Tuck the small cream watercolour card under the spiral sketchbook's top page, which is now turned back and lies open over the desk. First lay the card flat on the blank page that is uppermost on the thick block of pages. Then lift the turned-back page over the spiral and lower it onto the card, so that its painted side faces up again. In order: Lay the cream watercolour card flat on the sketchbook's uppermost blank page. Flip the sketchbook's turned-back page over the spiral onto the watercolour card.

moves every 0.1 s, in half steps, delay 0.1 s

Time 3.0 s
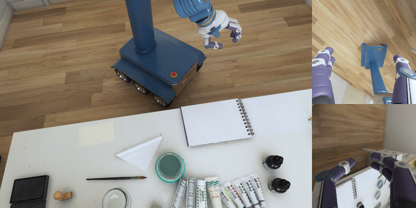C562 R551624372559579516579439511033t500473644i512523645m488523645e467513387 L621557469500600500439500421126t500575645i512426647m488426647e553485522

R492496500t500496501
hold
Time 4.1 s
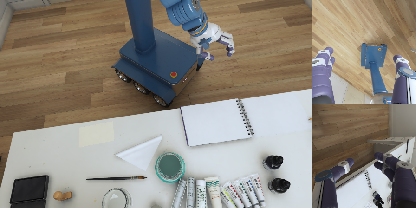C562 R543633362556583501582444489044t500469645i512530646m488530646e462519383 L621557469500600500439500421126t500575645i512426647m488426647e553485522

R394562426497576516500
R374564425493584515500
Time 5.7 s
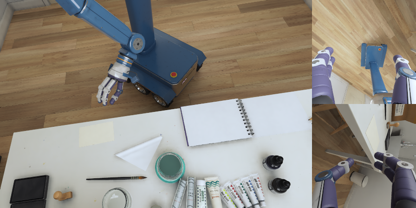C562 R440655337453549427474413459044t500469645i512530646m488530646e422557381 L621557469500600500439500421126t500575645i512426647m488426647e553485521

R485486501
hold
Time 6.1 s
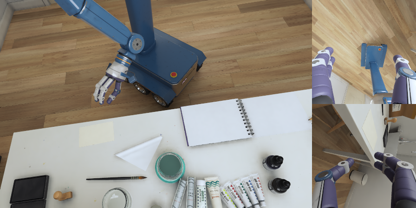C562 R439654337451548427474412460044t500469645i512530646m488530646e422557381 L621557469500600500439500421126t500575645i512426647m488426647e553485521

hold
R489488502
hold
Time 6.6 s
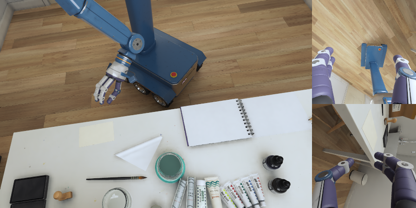C562 R439654337451548427474412460044t500469645i512530646m488530646e423557380 L621557469500600500439500421126t500575645i512426647m488426647e553485521

hold
R490514476500498498500
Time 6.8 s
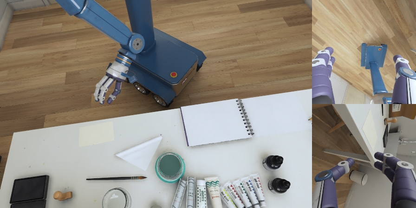C562 R439654337451548427474412460044t500469645i512530646m488530646e423557380 L621557469500600500439500421126t500575645i512426647m488426647e553485521

R496538448
R507544444
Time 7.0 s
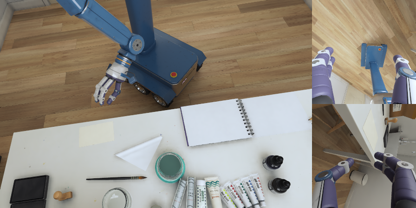C562 R439658333452548426474412460044t500469645i512530646m488530646e438554375 L620557469500600500439500421126t500575645i512426647m488426647e553485522

R510538451502500498500
R505526454
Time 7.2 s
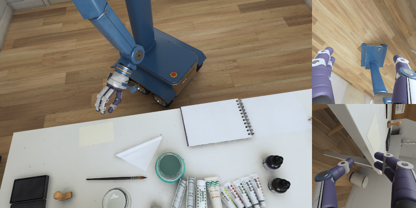C562 R440663327452548426474412460044t500469645i512530646m488530646e450556373 L621557469500600500439500421126t500575645i512426647m488426647e553485522

R501514455
R501506451
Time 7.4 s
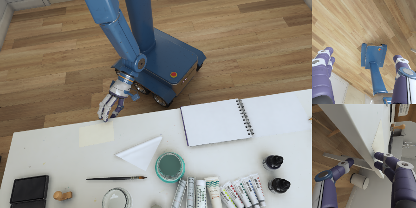C562 R441666321453548426473413459045t500469645i512531646m488531646e455558373 L621557469500600500439500421126t500575645i512426647m488426647e553485522

R502504447i500498500m500498500
R500508457
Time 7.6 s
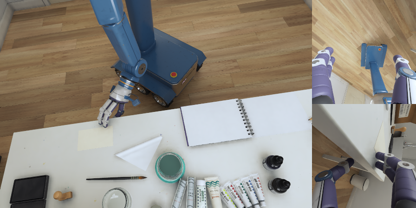C562 R442666316453548426473412460047t500469645i512533646m488533646e458559373 L621557470500600500439500421126t500575645i512426647m488426647e553485522

R498514479i500496500m500496500
R491512504i500494500m500493500
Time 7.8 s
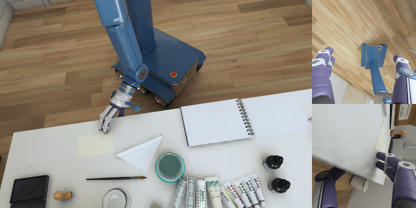C562 R443667312453548426473412460049t500469645i512536647m488536647e460560373 L621557469500600500439500421126t500575645i512426647m488426647e553485522

R488508520i500491500m500490500
R486506530i500488499m500488499
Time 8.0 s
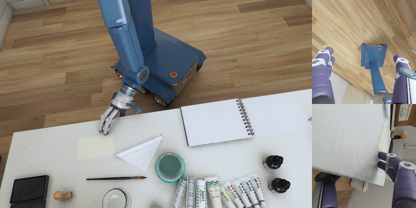C562 R443668312453548426473412460052t500469645i512538647m488538647e461560373 L621557470500600500439500421126t500575645i512426647m488426647e553485522

R485506536i500485498m500485498
R484504538i500483498m500483498
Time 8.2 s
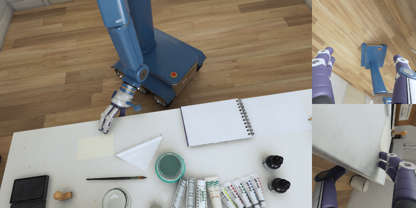C562 R443668316453548426474412460053t500469645i512539648m488539648e459560373 L621557469500600500439500421126t500575645i512426647m488426647e553485521

R485504536i500481497m500481497
R488504522i500481497m500480497
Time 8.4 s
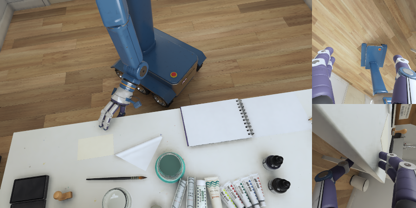C562 R442668318453548426474412460052t500469645i512538648m488539648e459560373 L621557469500600500439500421126t500575645i512426647m488426647e553485521

R488500512i500480496m500479496
R488494508i500479496m500479496
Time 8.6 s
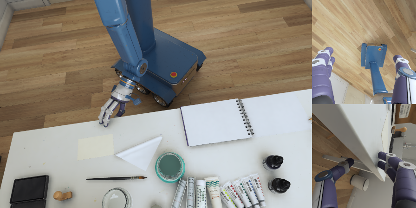C562 R442667320453548426474412460050t500469645i512536647m488536648e457559373 L621557469500600500439500421126t500575645i512426647m488426647e553485521

R489488506i500480496m500479496
R489490506i500482496m500481496
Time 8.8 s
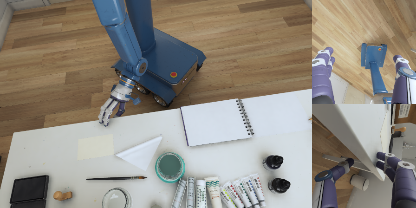C562 R442666321453548426474412460045t500469645i512531647m488531647e455557373 L621557469500600500439500421126t500575645i512426647m488426647e553485521

hold
Rm500488497
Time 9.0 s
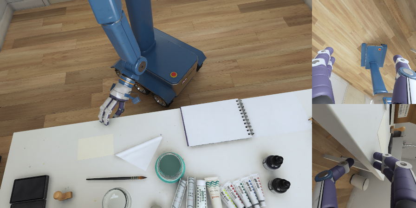C562 R442665321453548426473412460039t500469645i512526646m488526646e454557373 L621557469500600500439500421126t500575645i512426647m488426647e553485521

Ri500490498m500490497
R491502504500496500500t500495500i500496499m500495498
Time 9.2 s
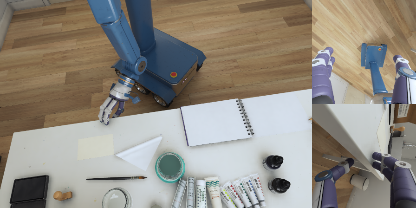C562 R442665321453548426473412460039t500469645i512525646m488526646e454557373 L621557469500600500439500421126t500575645i512426647m488426647e553485521

R489502504496478501500t500493500i500500499m500499498
R488502500489460502500i500502499m500501499
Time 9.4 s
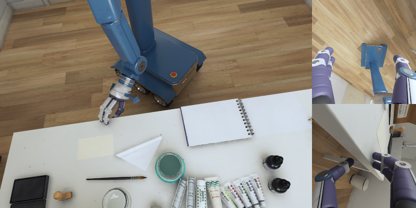C562 R442665321454548425474412460040t500468645i512525646m488526646e453557373 L621557469500600500439500421126t500575645i512426647m488426647e553485522

R485502485485450501500i500503499m500502499
R479502471485448503500i500505500m500504500
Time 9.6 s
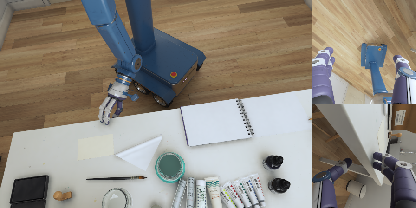C562 R441665320464544418480410460046t500464645i512527645m488527645e448559373 L621557469500600500439500421126t500575645i512426647m488426647e553485522

R476500467485448503500i500506501m500505501
R478500465483450503500i500506501m500505501
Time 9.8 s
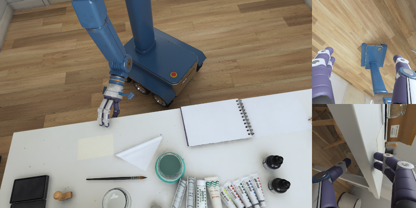C562 R440666316485538409491408463050t500463645i512530645m488530645e439564375 L621557469500600500439500421126t500575645i512426647m488426647e553485522

R479500463485454503500i500505501m500505501
R482500458489462502500m500504501
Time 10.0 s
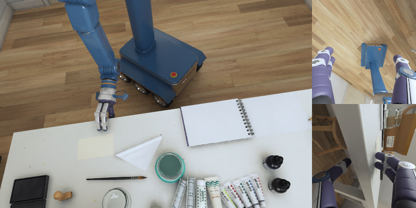C562 R438666312502532405498405468054t500462645i512534646m488533646e438568376 L621557469500600500439500421126t500575645i512426647m488426647e553485522

R485500450494474501500
R488502447496486501500
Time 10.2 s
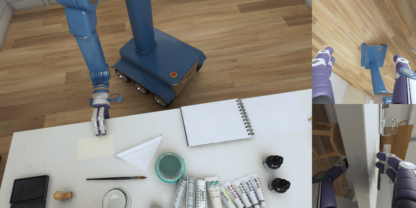C562 R437667306514529405503404471056t500462645i512535646m488535646e440572376 L621557469500600500439500421126t500575645i512426647m488426647e553485522

R490506466i500501500
R497510493498500500500
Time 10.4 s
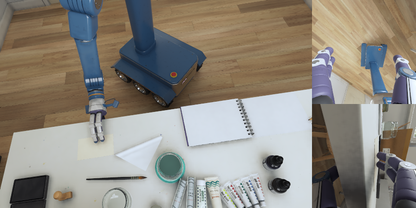C562 R436667302517528406504404472056t500462645i512536646m488536647e441574376 L621557469500600500439500421126t500575645i512426647m488426647e553485522

R496504520500500500500
R493500535
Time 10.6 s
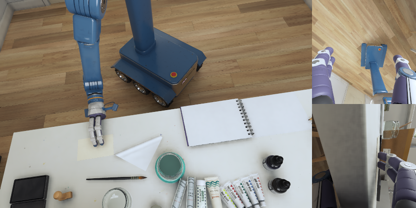C562 R436668301518527405504404473059t500462645i512538646m488538647e443576376 L621557469500600500439500421126t500575645i512426647m488426647e553485522

R490500541
R490500541i500497500m500497500
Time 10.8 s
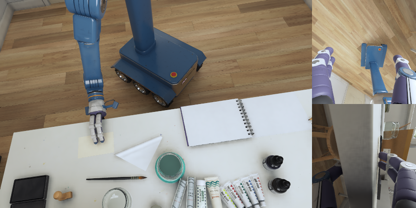C562 R436668304518528406504404473059t500462645i512539646m488539647e442576376 L621557469500600500439500421126t500575645i512426647m488426647e553485522

R490498543
R491498545i500496500m500495499
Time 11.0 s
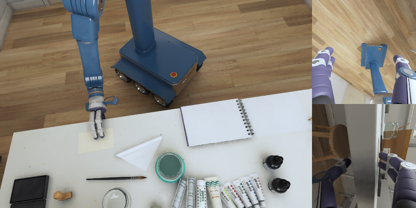C562 R435669309518528406504404473060t500462645i512539647m488539647e440574376 L621557469500600500439500421126t500575645i512426647m488426647e553485521

R492498543i500496500
R492498541i500495500m500495499
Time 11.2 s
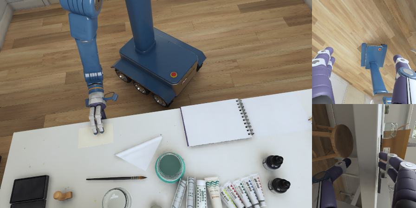C562 R435669312518528406504404473059t500462645i512539647m488539647e439574376 L621557469500600500439500421126t500575645i512426647m488426647e553485521

R490498543m500495499
R492500541i500495500m500495500
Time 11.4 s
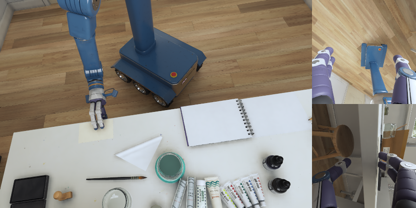C562 R434668318518528406504404473058t500462645i512538647m488538646e437574377 L621557469500600500439500421126t500575645i512426647m488426647e553485521

R495498526m500495500
R496496511
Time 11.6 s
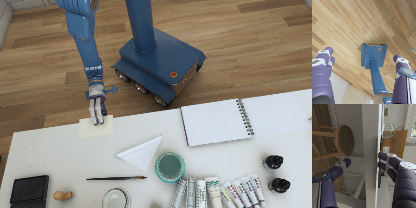C562 R433668321518528406504404473058t500462645i512538647m488538646e437573377 L621557469500600500439500421126t500575645i512426647m488426647e553485521

R495488503m500495500
R496482501
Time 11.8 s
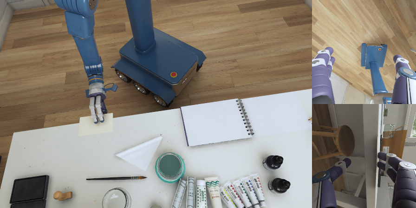C562 R433668322518528406504404473057t500462645i512537647m488537647e436573377 L621557469500600500439500421126t500575645i512426647m488426647e553485521

R497486504i500499500m500498500
Ri500502500m500502500
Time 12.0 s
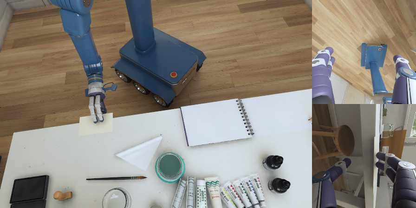C562 R433666322518528406504404472054t500462645i512534647m488533647e431570378 L621557469500600500439500421126t500575645i512426647m488426647e553485521

Rm500503500
hold
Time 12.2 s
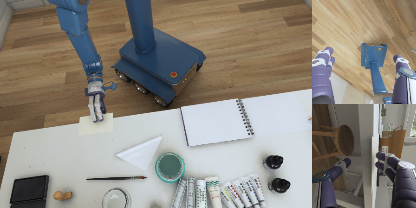C562 R433666322518528406504404472055t500462645i512534647m488534647e431570378 L621557469500600500439500421126t500575645i512426647m488426647e553485521

Rm500502500
Ri500501500
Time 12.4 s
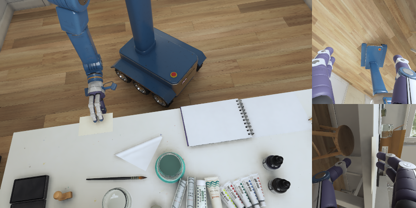C562 R433666322518528406504404472056t500462645i512535647m488536647e431570378 L621557469500600500439500421126t500575645i512426647m488426647e553485521

R496494501494506499500t500505500i500495500m500495500
R493486503484514499500m500495500
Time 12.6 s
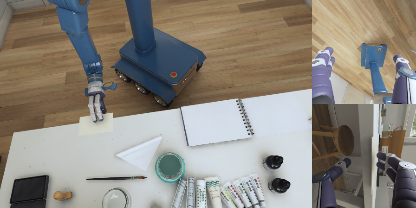C562 R433666322517527405504404473056t500462645i512536647m488536646e433571377 L621557469500600500439500421126t500575645i512426647m488426647e553485521

R493484505478520500500t500505500i500495500m500495500
R493486507476522499500t500505500i500495500m500495500
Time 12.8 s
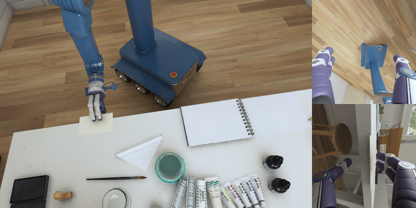C562 R432664322512520403502402480049t500466645i512532647m488532647e440574376 L621557469500600500439500421126t500575645i512426647m488426647e553485521

R493490507474522499500t500505500i500495500m500495500
R491492506474522499500t500505500i500495500m500495500
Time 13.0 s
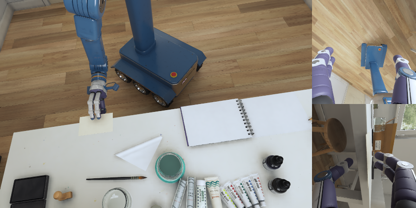C562 R431663323504512401501401488044t500469645i512530647m488530647e448580376 L621557469500600500439500421126t500575645i512426647m488426647e553485521

R493494507480518498500t500505500i500495500m500495500
Rt500505500i500495500m500495500
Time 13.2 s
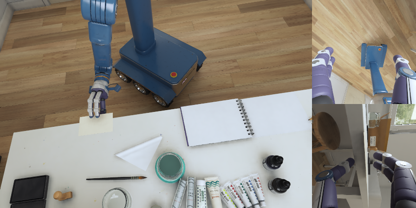C562 R430662323497502400500400498038t500472645i512527647m488527647e454584377 L621557469500600500439500421126t500575645i512426647m488426647e553485522

Rt500505500i500495500m500495500
Rt500505500i500495500m500495500
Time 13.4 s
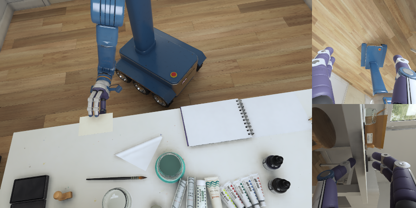C562 R430662324494500400499400500032t500475645i512524647m488524647e454585377 L621557469500600500439500421126t500575645i512426647m488426647e553485521

Rt500505500i500495500m500495500
Rt500505500i500495500m500495500
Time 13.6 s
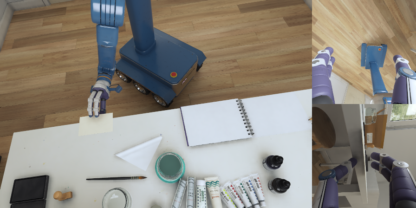C562 R430662324494500400499400500027t500478645i512521647m488521647e454585377 L621557469500600500439500421126t500575645i512426647m488426647e553485521

Rt500505500i500495500m500495500
Rt500505500i500495500m500495500
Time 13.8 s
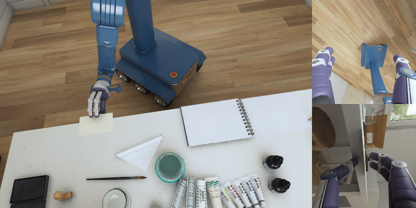C562 R430662324494500400499400500021t500481645i512518647m488519647e454585377 L621557469500600500439500421126t500575645i512426647m488426647e553485521

Rt500505500i500495500m500495500
Rt500505500i500494500m500495500
